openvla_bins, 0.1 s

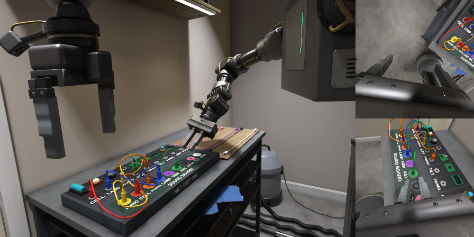R 40 102 841, -58 74 -35, -75 -31 58, 22. L -133 24 331, 5 98 19, 25 -20 95, 110. Base. Camera 364, -5 -98 -19

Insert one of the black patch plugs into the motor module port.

133 123 134 141 107 137 52 128 128 128 128 128 128 255 128 128 128
